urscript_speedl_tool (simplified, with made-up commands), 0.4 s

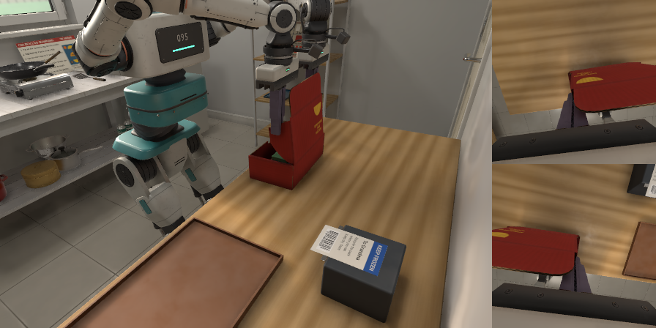R 63 313 722, -2 100 1, -54 0 -84, 2. L 179 312 903, -2 100 2, -54 0 -84, 2. Base. Camera 480, -3 50 87, 100 5 0

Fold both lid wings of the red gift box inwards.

right: speedl(in_tool([-0.075, -0.001, 0.066, 0.01, 1.01, 0.06]), a=5)
right: rq_move(255)
left: speedl(in_tool([-0.075, 0.000, 0.068, -0.02, 1.00, -0.05]), a=5)
left: rq_move(255)
set_base([0.000, 0.000, 0.000])
